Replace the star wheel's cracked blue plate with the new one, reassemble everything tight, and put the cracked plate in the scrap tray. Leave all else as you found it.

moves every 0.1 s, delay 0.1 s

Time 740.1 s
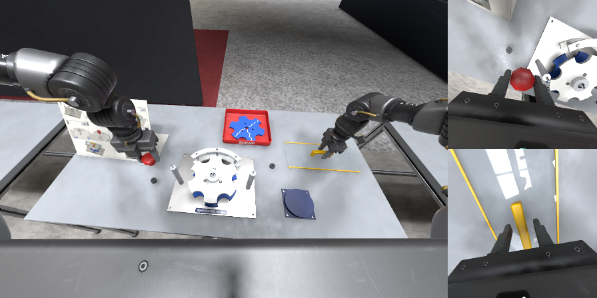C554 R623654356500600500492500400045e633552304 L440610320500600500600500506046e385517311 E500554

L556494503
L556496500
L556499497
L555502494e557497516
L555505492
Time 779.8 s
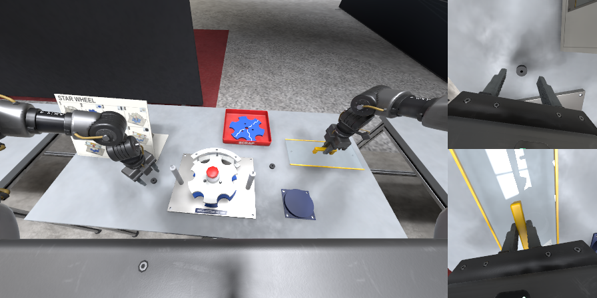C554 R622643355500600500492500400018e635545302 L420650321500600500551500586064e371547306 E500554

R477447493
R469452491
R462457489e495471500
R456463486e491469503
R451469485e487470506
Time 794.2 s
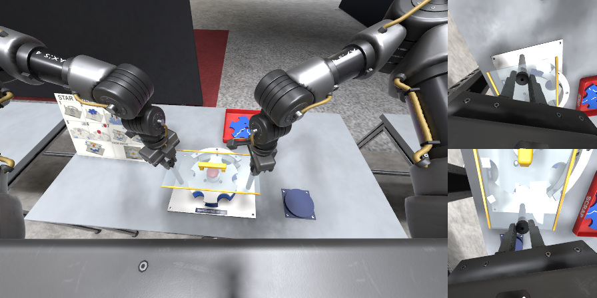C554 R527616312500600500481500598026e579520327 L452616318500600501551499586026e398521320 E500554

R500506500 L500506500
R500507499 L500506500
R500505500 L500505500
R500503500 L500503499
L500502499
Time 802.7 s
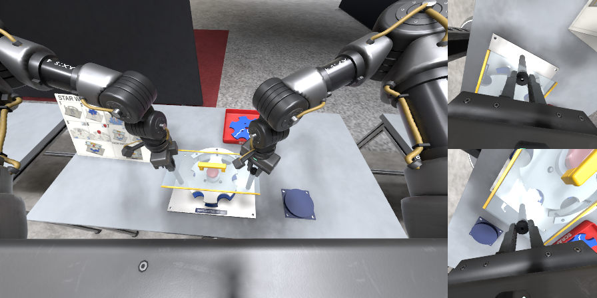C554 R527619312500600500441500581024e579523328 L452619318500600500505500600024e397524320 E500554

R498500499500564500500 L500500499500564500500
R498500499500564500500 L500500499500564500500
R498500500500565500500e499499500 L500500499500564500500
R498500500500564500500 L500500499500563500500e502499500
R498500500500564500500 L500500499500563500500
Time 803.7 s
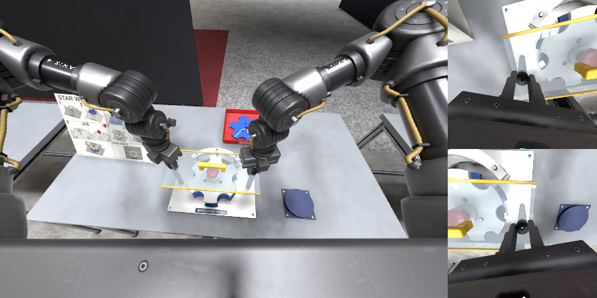C554 R527619312500600500600500494024e579524328 L452619318500600500575500433024e397524320 E500554

R499500500500563500500e500499500 L499500499500564501500e501499501
R499500500500564500500 L499500499501564500500
R499500500500564500500 L499500499500564500500e501499500
R499500500500564500500 L499500500500564500500
R499500500500563500500e500499500 L499500500501563500500
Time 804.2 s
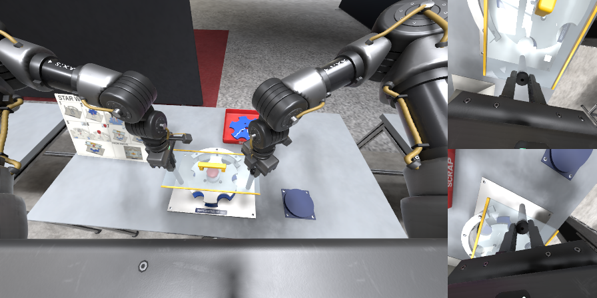C554 R527620312500600500538500407024e579524328 L452619318500600500471500404024e397524321 E500554

R499500500500563500500 L499500500501563500500
R499500500500564500500 L499500500501564500500e501499500
R499500500500564500500 L499500500501563500500
R499500499500554500500 L499500500501554500500
R499500499500531500500 L499500500501531500500
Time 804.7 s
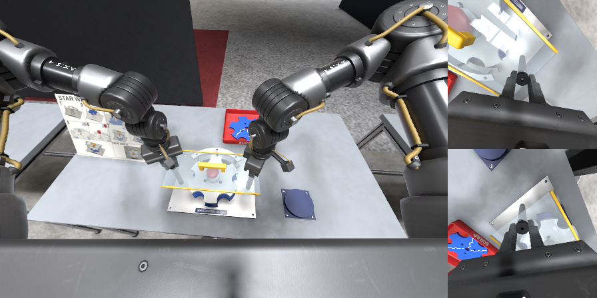C554 R527620312500600500434500425024e579525328 L452620318500600500401500483024e397525321 E500554

R499500499500511500500 L499500500500511500500
hold
hold
R499500500500500500500
hold
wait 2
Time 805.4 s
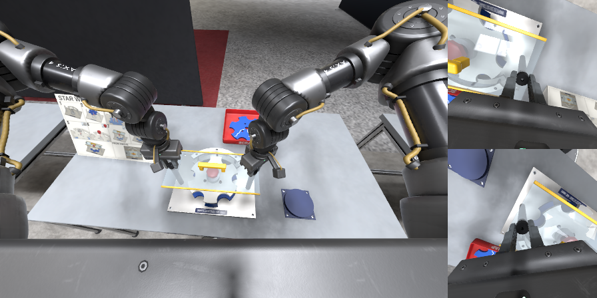C554 R527620312500600500421500439024e579525328 L452620318500600500400500501024e397525321 E500554

R499500500500499500512 L499500500500500500512
hold
hold
hold
hold
R501500499500484500500 L501500500500484500500
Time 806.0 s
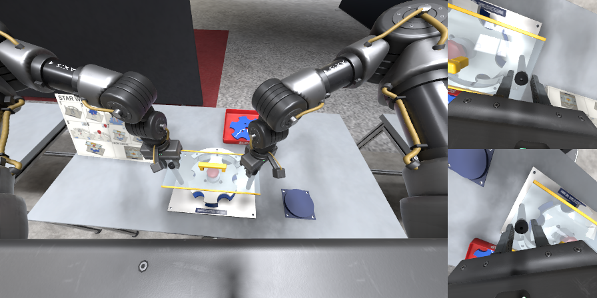C554 R527620312500600500421500438036e580525328 L452620318500600500400500501036e397525321 E500554

R501500499500460500500 L501500500500460500500
R501500499500442500500 L500500500500443500500
R500500500500437500500e499498500 L500500500500437500500e501498499
R500499500500436500500 L500500500500436500500
R500499500500437500500 L500500500500437500500
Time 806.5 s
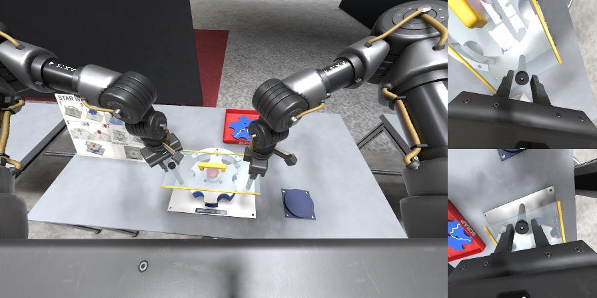C554 R527620312500600500502500400036e580525328 L452620318500600500439500421036e397525321 E500554

R500500500500437500500 L500499499500437500500e500500500
R500500500500437500500 L500500500500437500500
R500500500500436500500e499497500 L500500500500436500500
R500500500500436500500 L500500500500436500500
R500499500501437500500 L500499500500437500500e502496499
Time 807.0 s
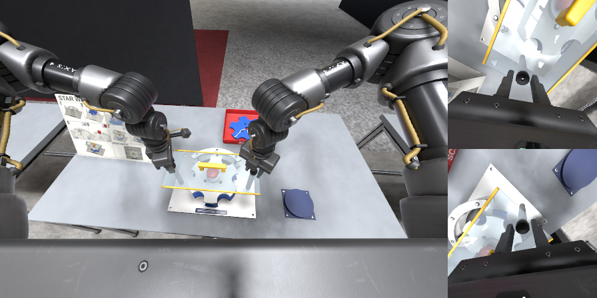C554 R527620312500600499591499458036e579525328 L452620318500600500545500411036e397526321 E500554

R500499500500437501500 L500500499500437500500
R500500500500436500500 L501500499500436500500
R500500500500436500500e499498500 L501500500500436500500
R500500500500435500500 L500500501500436500500
R500500500500436500500 L499500500500436500500e501498500
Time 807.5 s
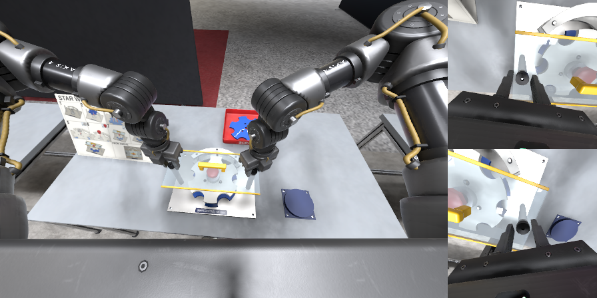C554 R527620312500600500577500564036e579524328 L452620318500600500600500501036e397525321 E500554

R500500499500436500500 L500500499500436500500
R500499499500437501500e501498499 L500500500500437500500
R500500500500437501500 L500500500500436500500
R500500500500436500500 L500499500500436500500e501499500
R500500500500436500500 L500500500500436500500
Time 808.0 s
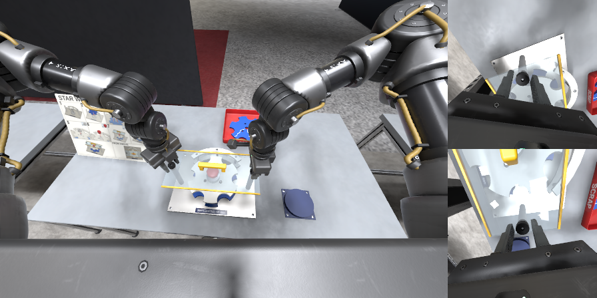C554 R527620312500600500476500597036e579524328 L452620318500600500542500591036e397525321 E500554

R500499500500436500500 L500500500500436500500e502498500
R500500500500437500500 L500500500500437500500
R500500500500437500500e498496499 L501499500500437500500
R500500500500436500500 L500500499500436500500
R500499500500436500500 L500500499500436499500e500497499
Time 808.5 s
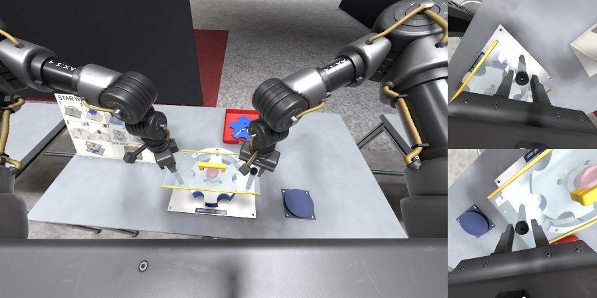C554 R527619312500600500402500520036e579524328 L452620318500600501436499577036e398525321 E500554

R500500499500452500500 L500500500500453499500
R500500499500476500500 L500499500500476500500
R500500500
L500500500
hold
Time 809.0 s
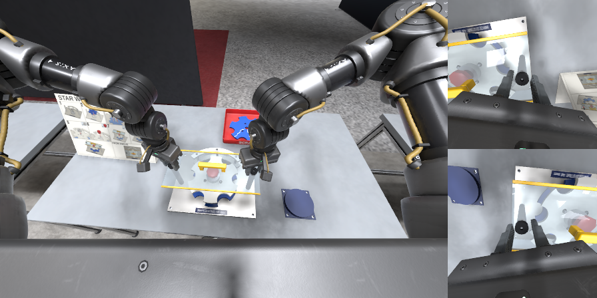C554 R527619312500600500403500477036e579524328 L452619318500600500410500543036e398524321 E500554

R500500500500500500464 L500500500500500500464
hold
hold
hold
hold
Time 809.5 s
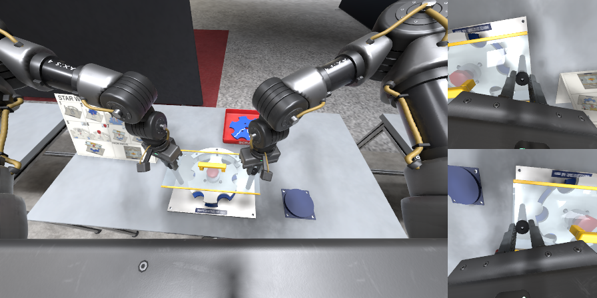C554 R527619312500600500403500477026e579524328 L452619318500600500410500543026e397524321 E500554

hold
R499500499500506500500 L500500500500506500500
R499500499500527500500 L500500500500528500500
R499500499500549500500 L500500500500550500500
R499500499500562500500e499499500 L500500500500561500500
R499500499500564500500 L500500500500562500500
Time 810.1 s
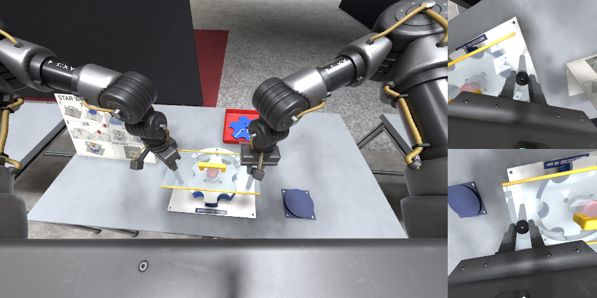C554 R527619312500600500403500523026e579524328 L452619318500600500439500579026e397525321 E500554

R499500499500564500500 L500500500500563500500e501498500
R499500499500564500500 L500500500500564500500
R499500499500564500500 L500500500500564500500
R499500499500564500500e499499500 L500500500500564500500
R498500499500565500500 L500500499500564500500
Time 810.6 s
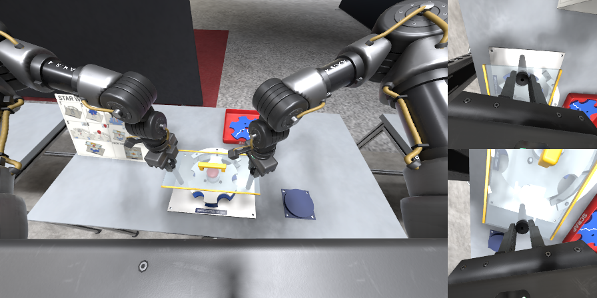C554 R527620312500600500478500598026e579524328 L452620318500600500545500589026e397525321 E500554

R498500500500564500500 L500500499500563500500e502498500
R498500500500565500500 L500500499500564500500
R499500500500565500500 L500500499501564500500
R499500500500565500500e500499500 L500500499501564500500e501500501
R499500500500564500500 L499500499500564500500
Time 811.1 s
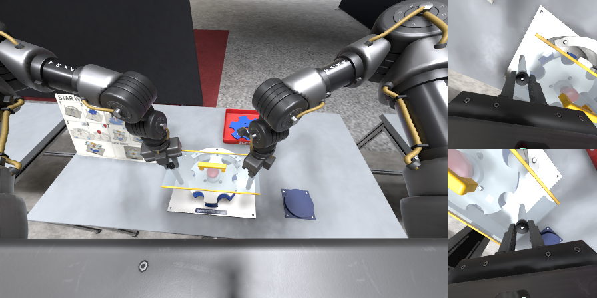C554 R527620312500600500579500562026e579525328 L452620318500600500600500498026e397525321 E500554

R499500500500564500500 L499500499500563500500
R499500500500564500500 L499500499500563500500e501498499
R499500500500564500500e501499500 L499500499500564500500
R499500500500564500500 L499500499500564500500
R499500500500564500500 L499500499500564500500
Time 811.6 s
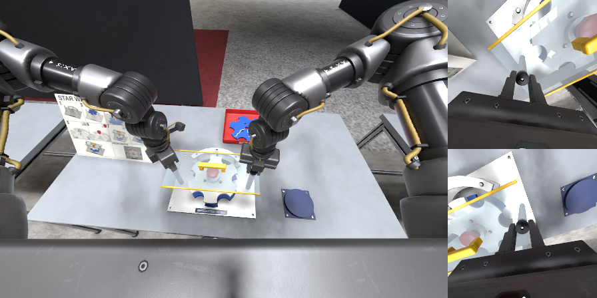C554 R527620312500600500590500456026e579525328 L452620318500600500542500409026e397525321 E500554

R499500500500565500500e500500500 L499500499501564500500
R499500500500564500500 L499500500501564500500
R499500500500564500500 L499500500501564500500
R499500500500564500500 L499500500501564500500e501500500
R499500500500564500500 L499500500501564500500
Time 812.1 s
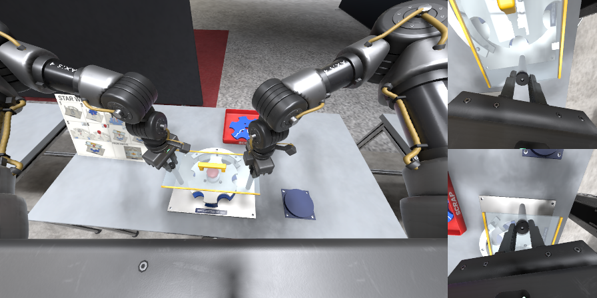C554 R527620312500600500499500400026e579526328 L452620318500600500437500423026e397526321 E500554

R499500500500564500500e500499500 L499500500501564500500
R499500499500558500500 L499500500500558500500
R499500499500537500500 L499500500500537500500e501499500
hold
hold
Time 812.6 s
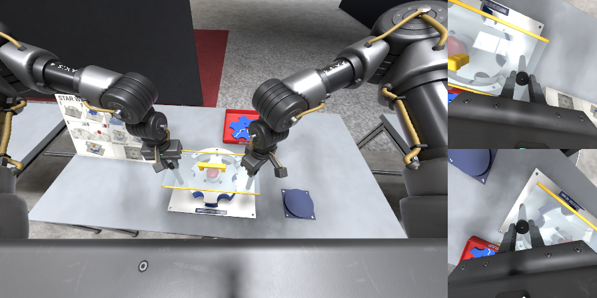C554 R527620312500600500422500437026e579526328 L452620318500600500400500500026e397526321 E500554

hold
R499500500500500500500
hold
hold
hold
R499500500500500500500
hold
hold
hold
R499500500500500500510 L499500500500500500510
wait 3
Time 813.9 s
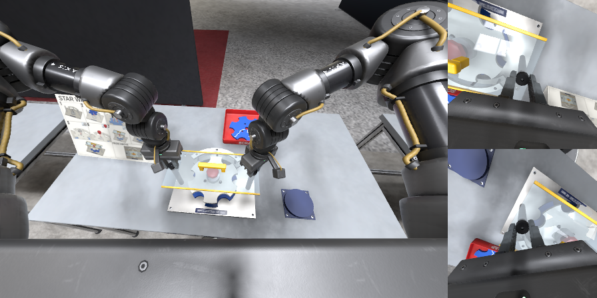C554 R527620312500600500421500438034e579526329 L452620318500600500400500500035e397526321 E500554

R500500500500499500500
R501500499500481500500 L501500500500482500500
R501500499500457500500 L501500500500458500500
R500500499500441500500 L501500500500442500500
R500500500500437500500e499498500 L500500500500437500500e501498499
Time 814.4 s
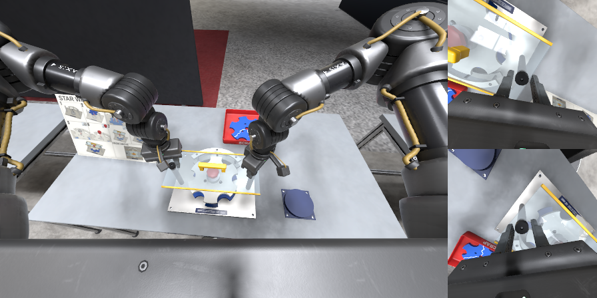C554 R527620312500600500450500413036e580526329 L452620318500600500407500464036e397527321 E500554

R500500500500436500500 L499500500500436500500
R500499500500437500500 L500500500500437500500
R500500500500437500500 L500500499500437500500e500499500
R500500500500436500500 L500500500500436500500
R500500500500436500500e499498500 L500499500501436500500
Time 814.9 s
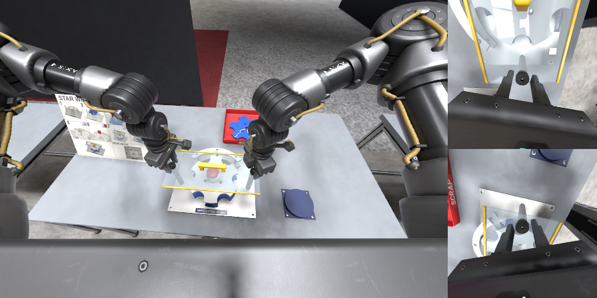C554 R527620312500600500556500417036e580526329 L452621318500600500492500400036e397526321 E500554

R500500500500437500500 L500500500500437500500
R500500500500436500500 L500500499500436500500
R500500499500437500500e500498500 L500500500500437500500e501499500
R500500500500437501500 L500500500500437500500
R500500500500436501500 L500499500500436500500
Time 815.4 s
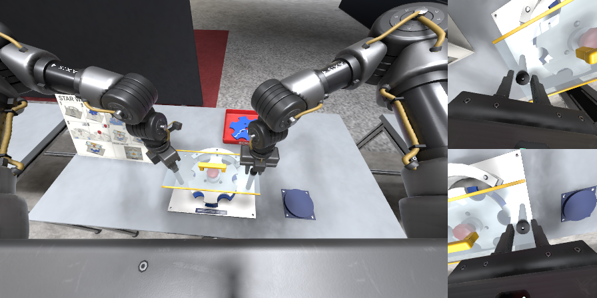C554 R527620312500600500599500515036e579526328 L452620318500600500586500449036e397526321 E500554

R500500500500436500500e500498500 L500500499500436500500e501498500
R500500500501436500500 L500500500500436500500
R500499500500436500500 L500500500500436500500
R500499500500437500500 L500500500500436500500
R500500500500437500500e500498500 L501500500500437500500e501498501
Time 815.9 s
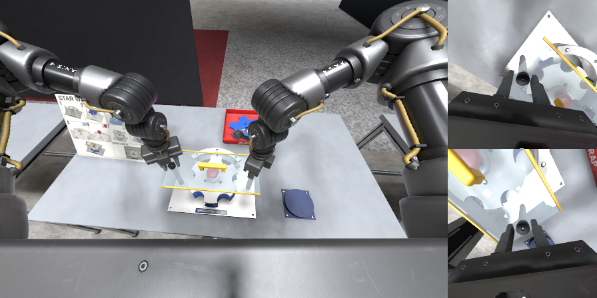C554 R527620312500600500529500596036e579525329 L452620318500600500583500556036e397526321 E500554

R500500500500436500500 L501500500500436500500
R501500500500436500500 L500499500500436500500
R500500499500436500500e501499499 L500500499500436500500e500500501
R500500499500436500500 L500500500500436500500
R500500500500436500500 L500500500500437500500
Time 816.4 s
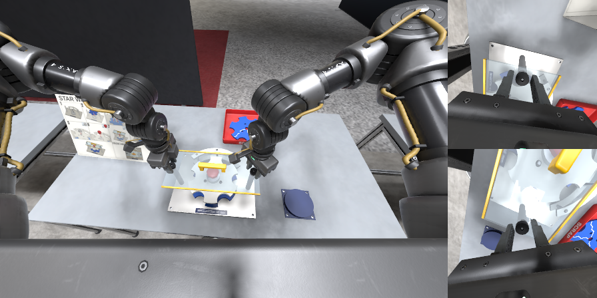C554 R527620312500600500426500568036e579525328 L452620318500600500485500599036e397526321 E500554

R500500500499436500500e501499500 L500500500500436500500e499498500
R500500500500437500500 L500500500500437499500
R500500500500454500500 L500499500500454500500
R500500500500479500500 L500500499500479500500
hold
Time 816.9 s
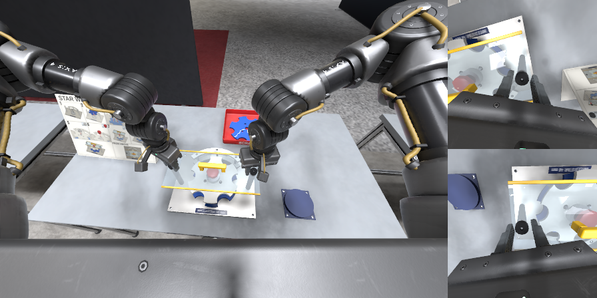C554 R527620312500600500402500478036e579525328 L452620318500600500410500544036e397526321 E500554

hold
R500499500500500500500
hold
hold
R500500499500500500464 L500499500500500500464
hold
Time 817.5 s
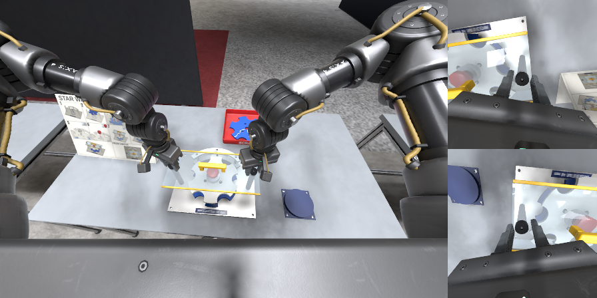C554 R527620312500600500403500477036e579525328 L452620318500600500410500543036e397526321 E500554

L500500500
hold
hold
hold
R499500500500507500500 L500500500500507500500
R499500500500528500500 L500500500500528500500
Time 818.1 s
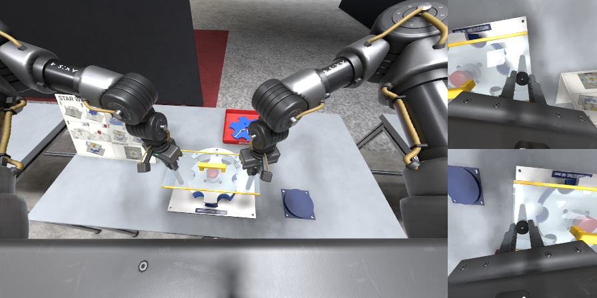C554 R527620312500600500403500477024e579525328 L452620318500600500410500544025e397526321 E500554

R499500500500548500500e500499500 L500500500500548500500e500499500
R499500500500558500500 L500500500500559500500
R499500500500560500500 L500500500500560500500
R499500500500561500500e500500500 L500500500500561500500e500499500
R499500500500561500500 L500500500500561500500
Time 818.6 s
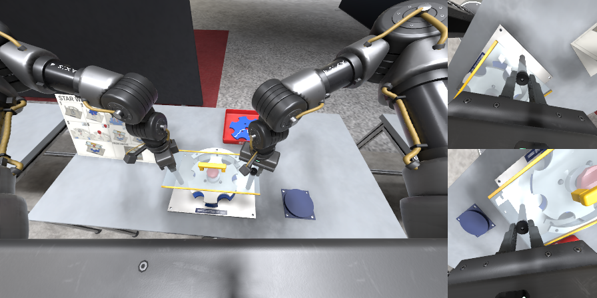C554 R527620312500600500420500560024e579525328 L452620318500600500476500597024e397526321 E500554

R499500500500560500500 L500500500500560500500
R499500500500560500500 L500500500500560500500e501500500
R499500500500560500500 L500500499500561501500
R499500500500560500500e500499500 L500501499500561501500
R499500500500560500500 L500501499500561500500
